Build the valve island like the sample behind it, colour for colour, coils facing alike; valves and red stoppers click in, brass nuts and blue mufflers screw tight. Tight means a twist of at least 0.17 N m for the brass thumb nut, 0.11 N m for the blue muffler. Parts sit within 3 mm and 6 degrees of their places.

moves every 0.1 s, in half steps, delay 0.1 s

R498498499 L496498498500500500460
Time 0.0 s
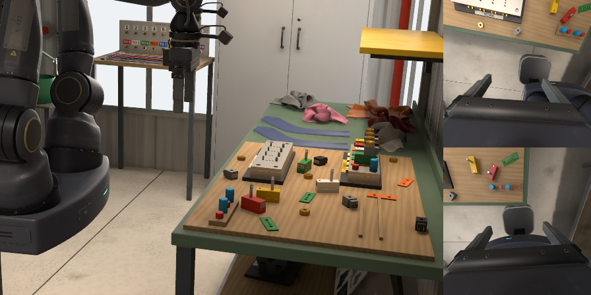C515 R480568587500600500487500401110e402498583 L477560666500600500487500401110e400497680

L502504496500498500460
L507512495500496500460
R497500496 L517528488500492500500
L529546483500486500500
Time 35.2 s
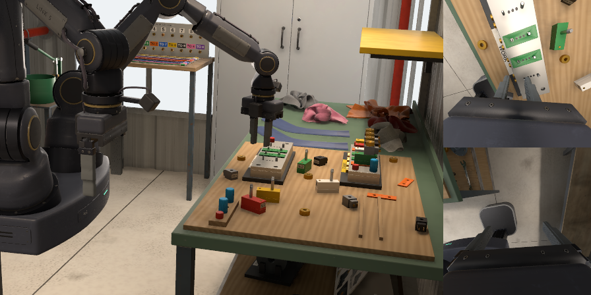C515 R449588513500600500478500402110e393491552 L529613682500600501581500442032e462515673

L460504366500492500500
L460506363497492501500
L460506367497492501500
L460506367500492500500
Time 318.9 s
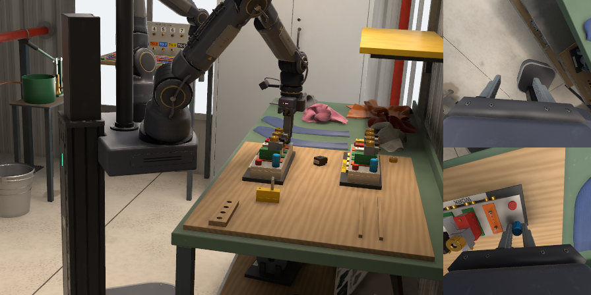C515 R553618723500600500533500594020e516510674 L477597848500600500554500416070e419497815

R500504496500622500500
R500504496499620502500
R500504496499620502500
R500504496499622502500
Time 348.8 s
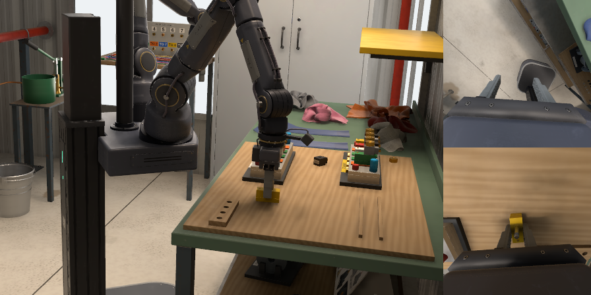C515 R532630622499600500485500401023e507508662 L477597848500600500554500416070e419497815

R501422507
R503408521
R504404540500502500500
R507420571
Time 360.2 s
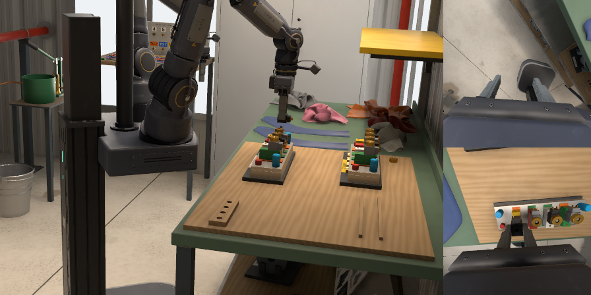C515 R547601710499600500479500402023e492496679 L477597848500600500554500416070e419497815

hold
R498500499
hold
hold
hold
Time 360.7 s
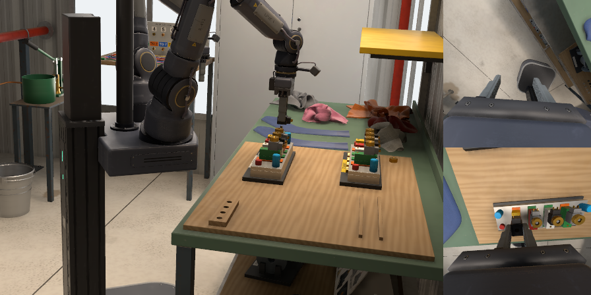C515 R547601710500600500479500402023e492497679 L477597848500600500554500416070e419497815

R497502501501500503500
R496506503
R496514503501500503500
R496520500
R496526498
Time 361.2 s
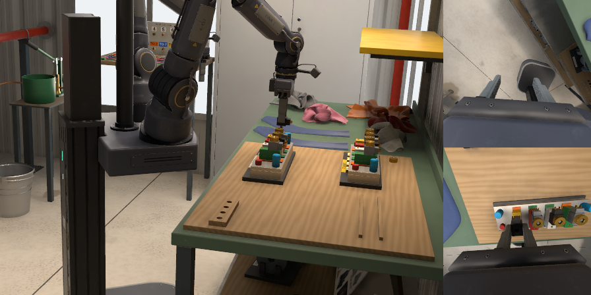C515 R547603711498600500479500402023e493497680 L477597848500600500554500416070e419497815

R498526499
R498526499
R498524499
R498518499
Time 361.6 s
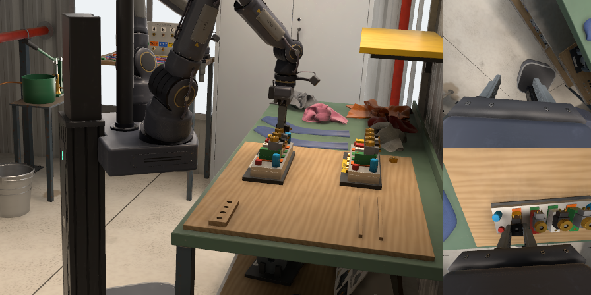C515 R546609711498600500479500402023e497498682 L477597848500600500554500416070e419497815

R498508499
R498502499
hold
hold
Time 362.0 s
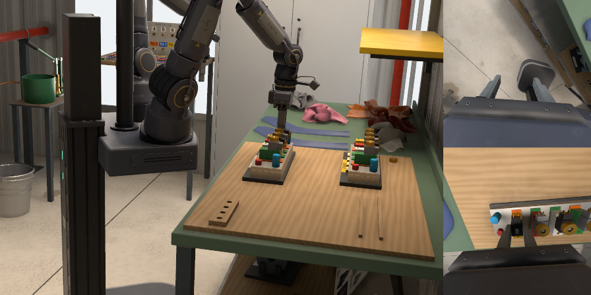C515 R546611711498600501479500402023e498498683 L477597848500600500554500416070e419497815

hold
R498500499500500500510
R498500499500500500509
hold
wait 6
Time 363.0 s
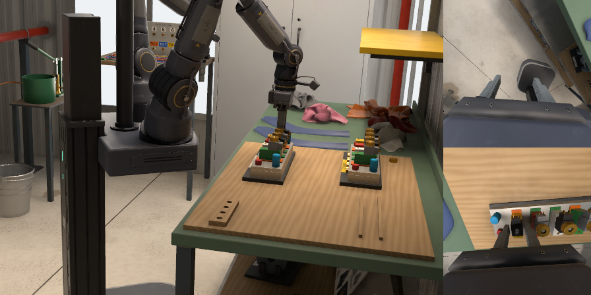C515 R546611711498600500479500402032e498498684 L477597848500600500554500416070e419497815

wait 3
R498488499
R499476497
R505464498
R514460498501500498506
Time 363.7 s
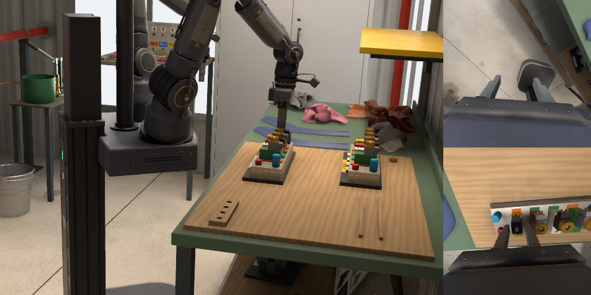C515 R546608711497600500479500402032e497498683 L477597848500600500554500416070e419497815

R539464498500496496500
R567472496497494492500
R598482493496492489500
R618490493497492487500
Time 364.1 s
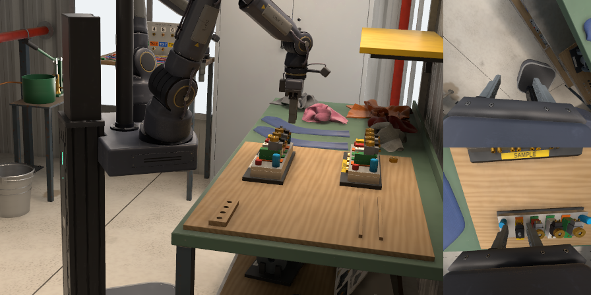C515 R557602711502600500482500402038e497498682 L477597848500600500554500416070e419497815

R630494492498490486500
R634494492499488484500
R637492491499488484500
R636492493499490484500
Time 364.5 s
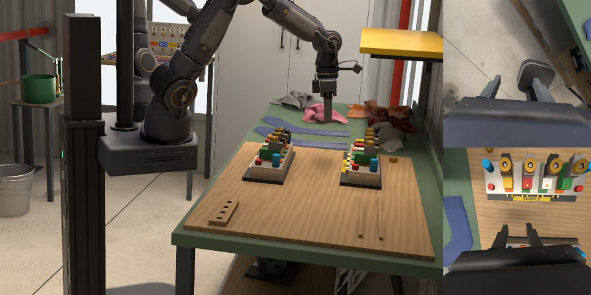C515 R584600709511599499490500401038e510504689 L477597848500600500554500416070e419497815

R640494494500490482500
R636498497500490482500
R623510509498492486500
R611526520499494488500
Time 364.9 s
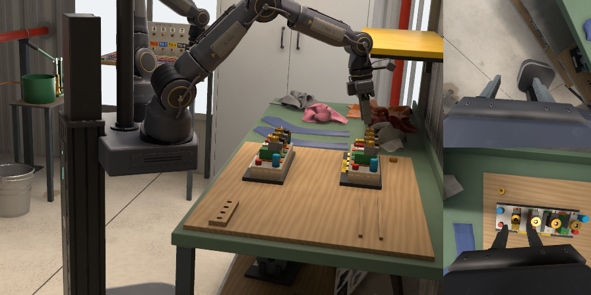C515 R613600709522598500497500400038e525515693 L477597848500600500554500416070e419497815

R587542535501496494500
R570556540
R545560534
R525554522
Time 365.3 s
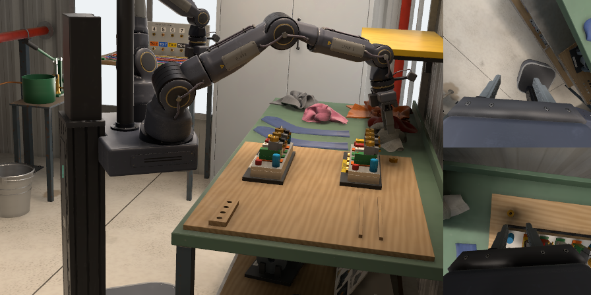C515 R629608715524597500499500400038e539534700 L477597848500600500554500416070e419497814

R517540515
R517530515
R517530515
R514538512
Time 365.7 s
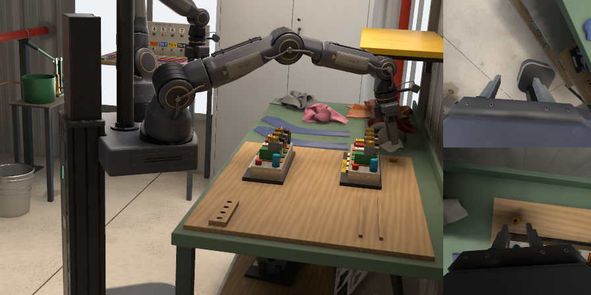C515 R635618719525597500499500400038e544545703 L477597848500600500554500416070e419497814

R508540506
R504532502
R500520500
R498510499
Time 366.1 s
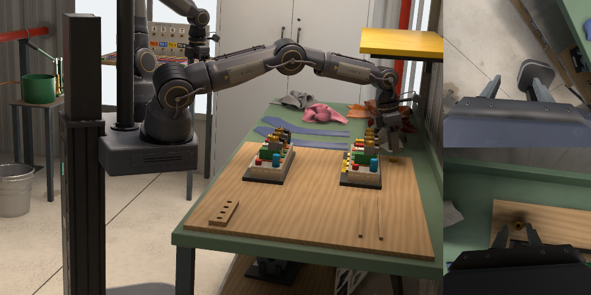C515 R637625721525597500499500400038e546553705 L477597848500600500554500416070e419497814

hold
hold
hold
R493498496
R491500495
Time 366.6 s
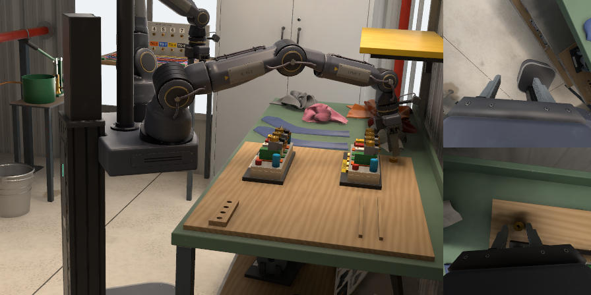C515 R637626721525597500499500400038e547553705 L477597848500600500554500416070e419497814

R493504496
R496512498
R499518497
R499520497
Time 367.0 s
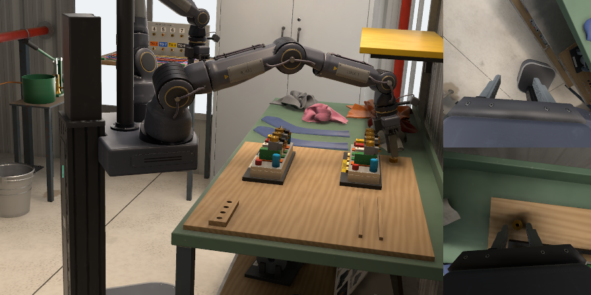C515 R636628720525597500499500400038e546552705 L477597848500600500554500416070e419497814

R498514499
R496510500
hold
hold
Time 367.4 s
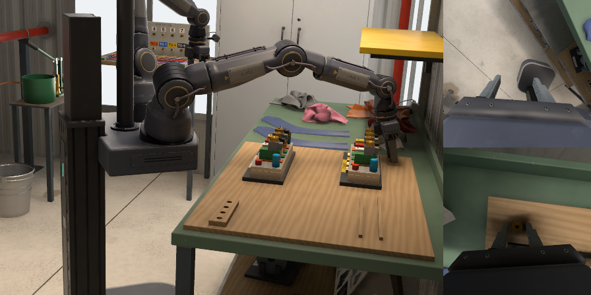C515 R636631720525597500499500400038e547554705 L477597848500600500554500416070e419497814

R498498499
R498500499500500500478
hold
hold
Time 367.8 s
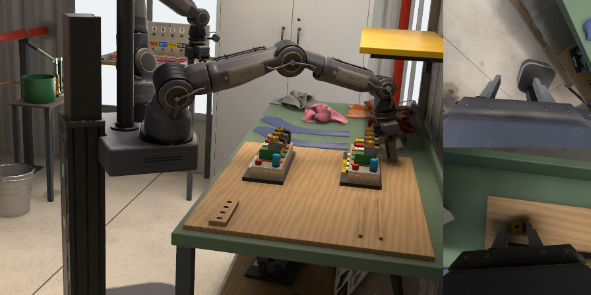C515 R636632720525597500499500400038e547554705 L477597848500600500554500416070e419497814

hold
hold
hold
hold
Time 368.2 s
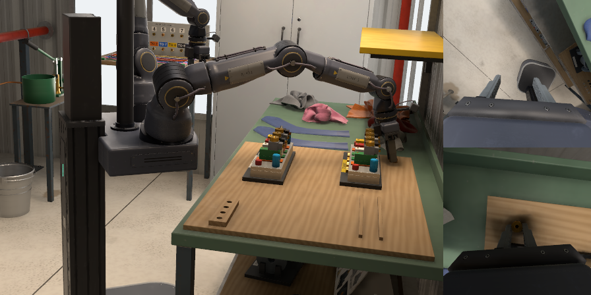C515 R636632720525597500499500400022e547554705 L477597848500600500554500416070e419497814

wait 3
R498486499
R498472499
R498450499
R496430498500498500500
R492406498500494500500
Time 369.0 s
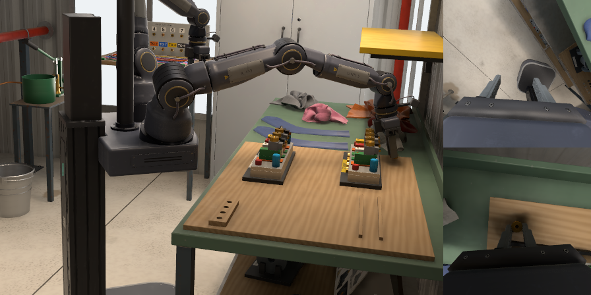C515 R636628720525597500499500400022e546552704 L477597848500600500554500416070e419497814

R481398497500486500500
R466410496500472500500
R447426493500458500500
R427454490500440500500
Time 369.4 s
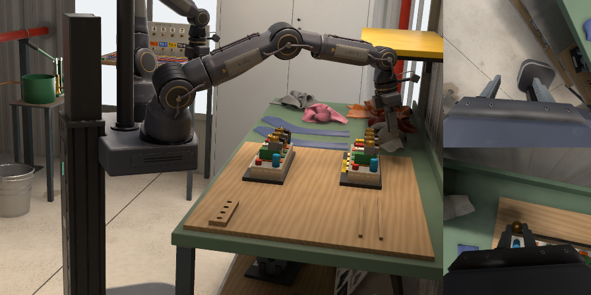C515 R632608720525597503510500401022e541539702 L477597848500600500554500416070e419497814

R407468489500422500500
R388478486500404500500
R378482485502396501500
R370482486502388501500
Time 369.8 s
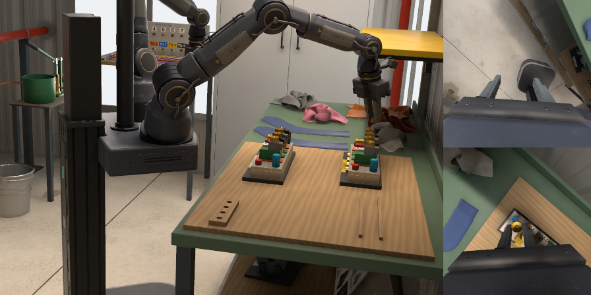C515 R614600718521597515559500419022e530520688 L477597848500600500554500416070e419497815

R370482486500388500500
R366482486499384502500
R367482484499386502500
R369482485501388503500
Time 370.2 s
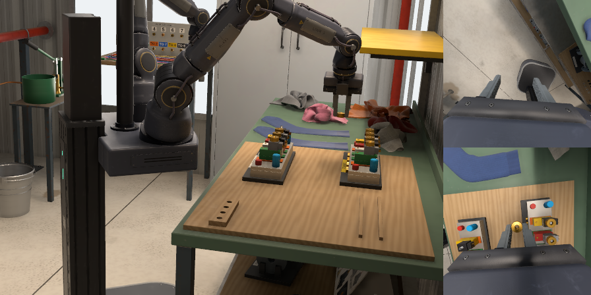C515 R591597715507597525597499477022e517511674 L477597848500600500554500416070e419497815

R373482485501390503500
R384484486499398502500
R399488487500412500500
R416498489501428503500
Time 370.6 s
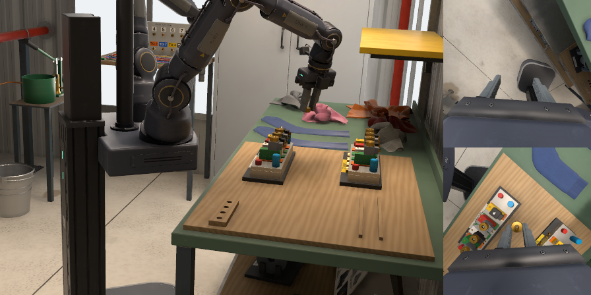C515 R565593712486597522585500553022e506506668 L477597848500600500554500416070e419497815

R435510492501446503500
R457530496499464502500
R472544497500476500500
R486544497500488500500
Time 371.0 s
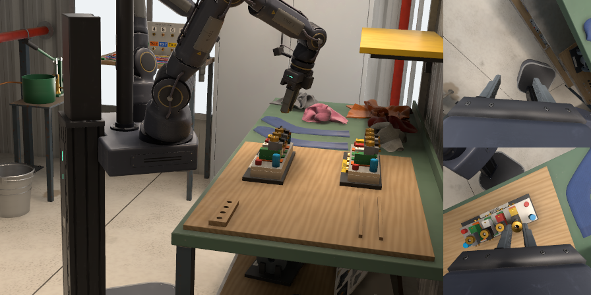C515 R549594710477596514551500586022e502504666 L477597848500600500554500416070e419497815

R495532497
R498516499
R498504499
hold
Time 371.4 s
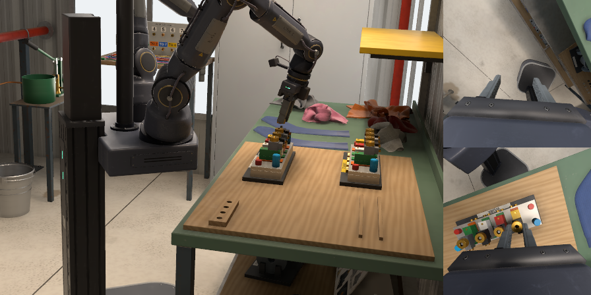C515 R547603710476596512545500589022e505505666 L477597848500600500554500416070e419497815

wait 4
R502502501
R503506504
R501510503500498500500
R500512500
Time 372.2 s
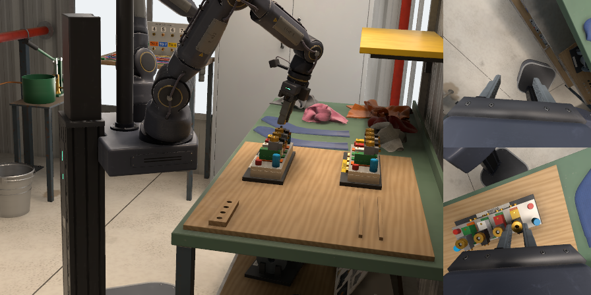C515 R547603710476596512545500589022e506506667 L477597848500600500554500416070e419497815

R498512499
R496512498500502500500
R496506498501512498500
R498504499500520500500
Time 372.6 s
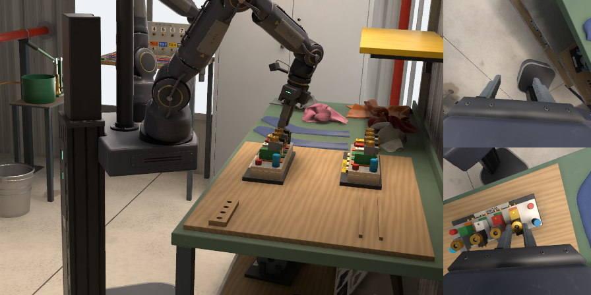C515 R547606711476596511544500590023e507507667 L477597848500600500554500416070e419497815

R498504499500528500500
R498504499500532500500
R497504496500532500500
R497504496500532500500
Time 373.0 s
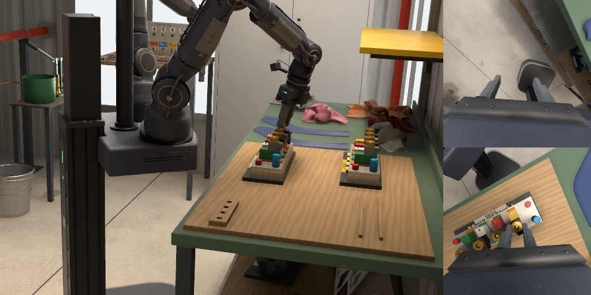C515 R547606711479596516560500580022e505506666 L477597848500600500554500416070e419497815

R497504496500530500500
R499504497498526499500
R498504499498516499500
hold
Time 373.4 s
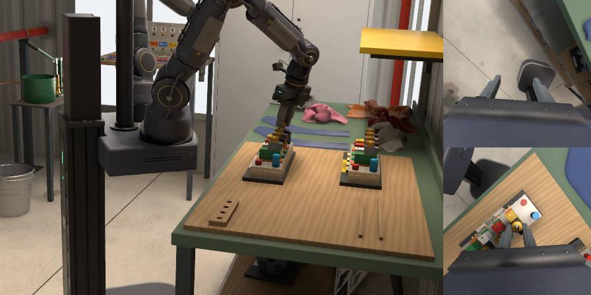C515 R547606710482596520575500566022e503504666 L477597848500600500554500416070e419497815

R499504497500502500500
hold
R499504497500500500510
hold
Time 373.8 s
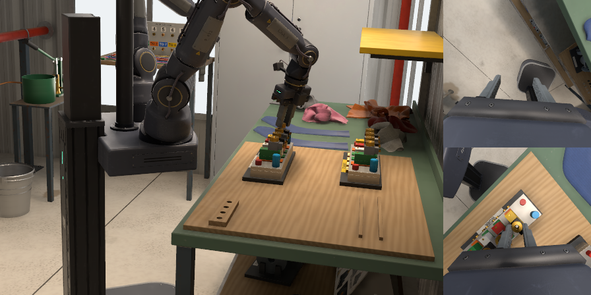C515 R547606710483596520577500564022e502504666 L477597848500600500554500416070e419497815

hold
hold
hold
R496498500499492497500
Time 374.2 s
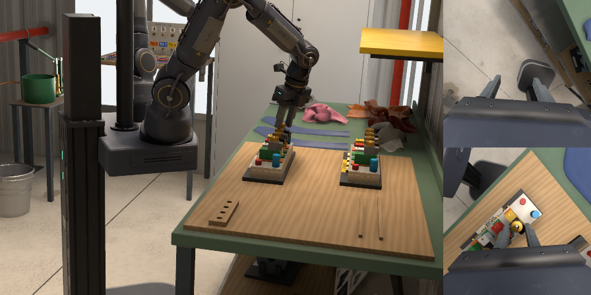C515 R547606710482596520577501564032e503504666 L477597848500600500554500416070e419497815

R496498500497482496500
R497498501496466494500
R500498500495454493500
R498500499493448492500
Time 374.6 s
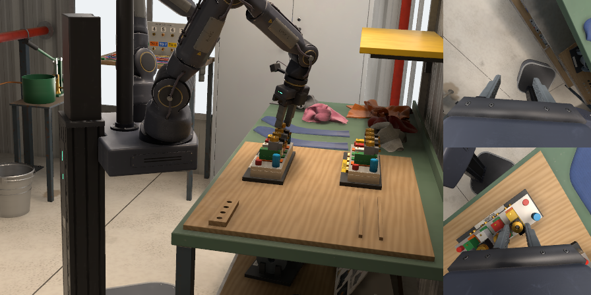C515 R547606710482597517568500573032e503504666 L477597848500600500554500416070e419497815

R497500501494446490500
R496498500496446489500
R496498500496444489500
R498498499496446489500
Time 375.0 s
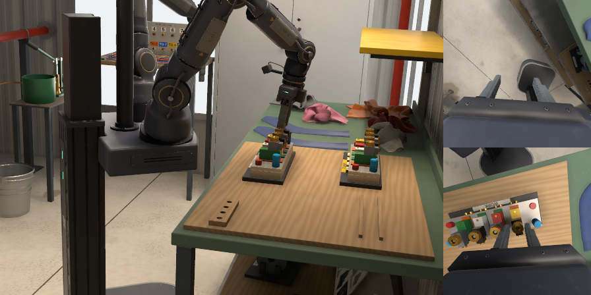C515 R547606711485599506535500594032e504505667 L477597848500600500554500416070e419497815

R497498501499446488500
R498498499499446488500
R498500499501446489500
R498500499503446490500
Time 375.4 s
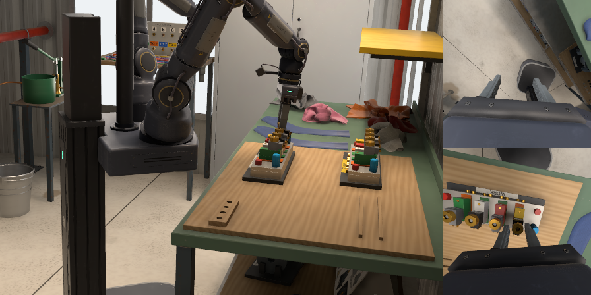C515 R547606711492600499491500600032e503504667 L477597848500600500554500416070e419497815

R496498500503450490500
R497498501502462492500
R497498501503474495484
R500500500502486496500
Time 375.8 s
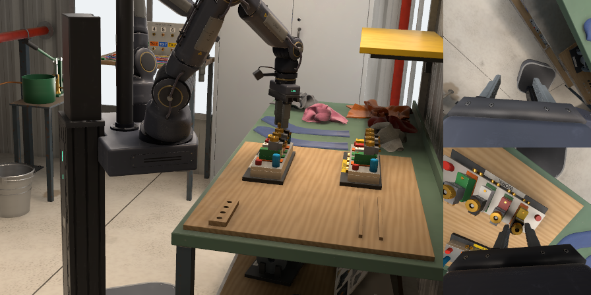C515 R546606711498600500460500592032e501503666 L477597848500600500554500416070e419497815

hold
hold
hold
R496498498
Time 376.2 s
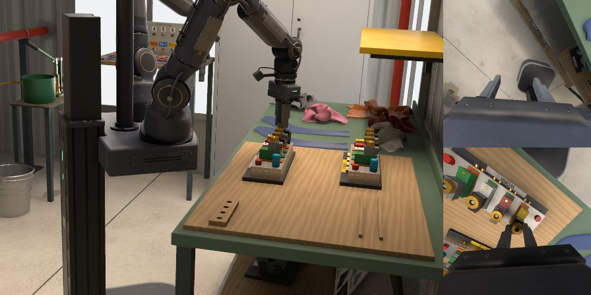C515 R547606711500600500456500590024e500503666 L477597848500600500554500416070e419497815

R496498498500504500500
R496500498500522500492
R496502498500546500500
R496502498499580502500
R498502499499604502500
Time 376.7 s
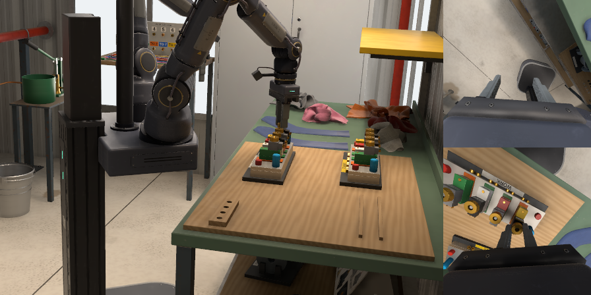C515 R547606711500600501472499596024e500503666 L477597848500600500554500416070e419497815

R498502499499616502500
R496502498500618500500
R496502498500620500500
R496502498499620502500
